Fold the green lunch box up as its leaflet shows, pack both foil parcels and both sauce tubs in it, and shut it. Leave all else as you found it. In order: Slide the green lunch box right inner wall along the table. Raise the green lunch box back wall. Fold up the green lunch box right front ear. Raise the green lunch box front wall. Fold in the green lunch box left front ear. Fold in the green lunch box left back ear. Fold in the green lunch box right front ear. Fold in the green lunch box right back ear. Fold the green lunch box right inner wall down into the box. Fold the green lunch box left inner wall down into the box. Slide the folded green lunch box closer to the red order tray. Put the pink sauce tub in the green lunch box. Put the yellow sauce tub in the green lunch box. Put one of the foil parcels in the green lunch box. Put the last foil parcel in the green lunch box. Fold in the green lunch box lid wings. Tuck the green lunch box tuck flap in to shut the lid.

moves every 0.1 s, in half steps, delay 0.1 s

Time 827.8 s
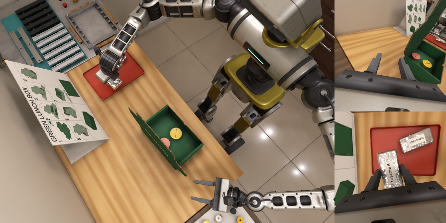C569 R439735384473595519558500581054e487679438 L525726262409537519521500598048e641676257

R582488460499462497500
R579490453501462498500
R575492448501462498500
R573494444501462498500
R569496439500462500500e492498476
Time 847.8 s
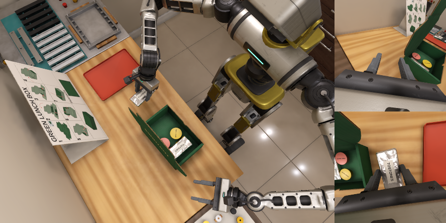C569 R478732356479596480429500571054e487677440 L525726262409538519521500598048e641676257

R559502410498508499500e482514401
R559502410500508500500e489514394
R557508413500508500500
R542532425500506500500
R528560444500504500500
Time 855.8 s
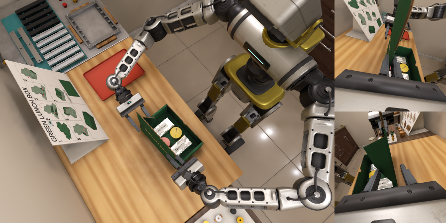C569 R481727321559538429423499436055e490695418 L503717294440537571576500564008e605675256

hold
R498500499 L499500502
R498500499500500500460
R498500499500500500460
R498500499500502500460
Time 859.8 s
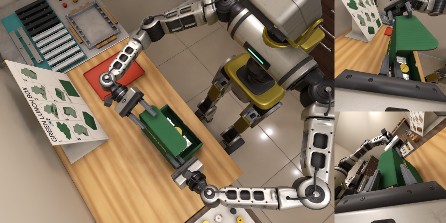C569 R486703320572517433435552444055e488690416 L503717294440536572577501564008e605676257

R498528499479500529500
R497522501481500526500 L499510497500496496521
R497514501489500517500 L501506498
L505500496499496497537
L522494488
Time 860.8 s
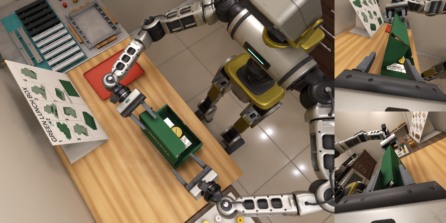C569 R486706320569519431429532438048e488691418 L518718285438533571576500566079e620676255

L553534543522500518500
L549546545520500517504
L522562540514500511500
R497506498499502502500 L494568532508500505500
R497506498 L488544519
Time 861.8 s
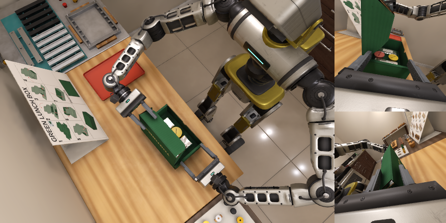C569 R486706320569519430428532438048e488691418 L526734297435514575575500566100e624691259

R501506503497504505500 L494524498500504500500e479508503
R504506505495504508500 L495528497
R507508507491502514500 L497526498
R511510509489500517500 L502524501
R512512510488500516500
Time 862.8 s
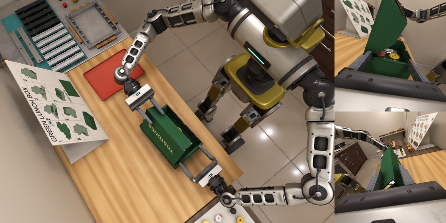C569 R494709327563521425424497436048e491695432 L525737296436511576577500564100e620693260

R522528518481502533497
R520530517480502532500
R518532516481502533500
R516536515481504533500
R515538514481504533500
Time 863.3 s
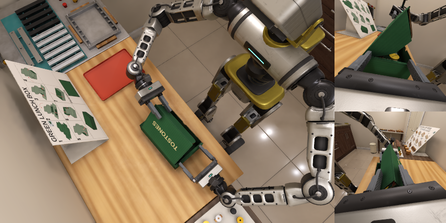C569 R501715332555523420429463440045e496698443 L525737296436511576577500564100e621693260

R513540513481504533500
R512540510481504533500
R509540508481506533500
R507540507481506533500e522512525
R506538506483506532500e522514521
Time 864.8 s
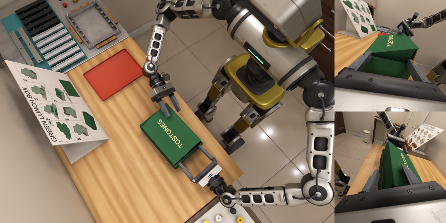C569 R510732340548530418431455443072e502700453 L524737296436511576577500564100e621693260

R514528511521500473500
R509530508516500479500
R505528503511500486503
R502526501509500489500
R502524501507498493500
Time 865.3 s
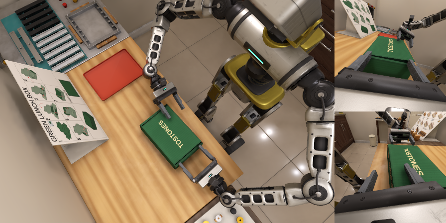C569 R513739342554533422425476438075e502701451 L525737296436511576577500564100e621693260

R500514500505500496500
hold
R497506501
hold
R497500501 L503516499
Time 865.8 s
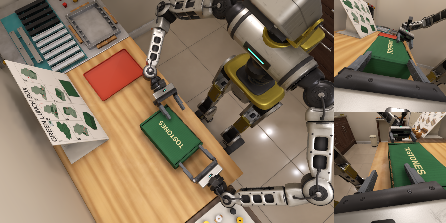C569 R513740342554533423425478438075e502702451 L525737296436511576577500564100e621693260

R494464506500500500500 L506478494498500496500
R490426515 L510436488500500500500
R484416537499500502500 L528408478501500503500
R475428558 L553416472
R470446571 L570434468e568444493
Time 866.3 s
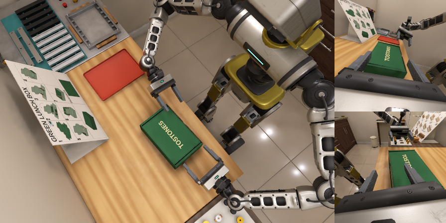C569 R509724350554533423425477438075e501691459 L531721292436511576576500565100e631684257

R464462579 L572452468
R461476584 L547474478
R463486581
R476494549
R493500515
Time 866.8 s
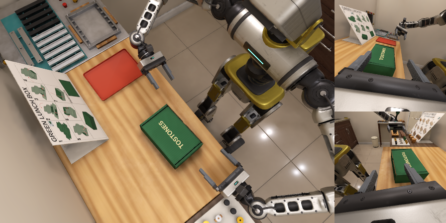C569 R499717370554533423425477438075e506678471 L542714288436511576577500564100e641677258

R500502500 L500502500
hold
hold
hold
R501502498
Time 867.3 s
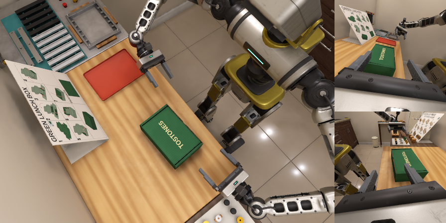C569 R499717370554533423425477438075e506678471 L542714288436511576577500564100e641677258

hold
R500502500
hold
hold
hold
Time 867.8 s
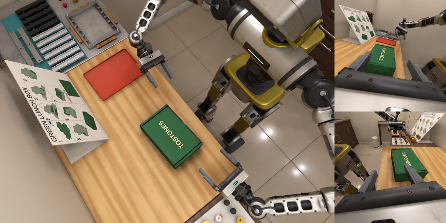C569 R499717369554533423425477438075e506679471 L542714288436511576577500564100e641677258

hold
hold
hold
hold
hold
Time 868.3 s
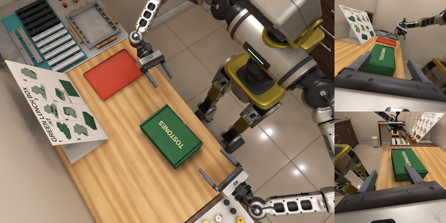C569 R499717369554533423425477438075e506679471 L542714288436511576577500564100e641677258

hold
hold
hold
hold
hold
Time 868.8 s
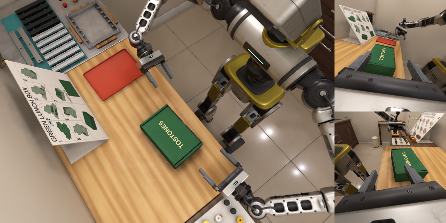C569 R500717369554533423425477438075e506679471 L542714288436511576577500564100e641677258

hold
hold
hold
hold
hold
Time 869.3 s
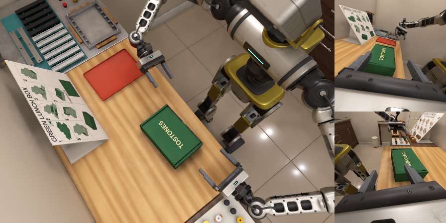C569 R500717369554533423425477438075e506679471 L542714288436511576577500564100e641677258

done
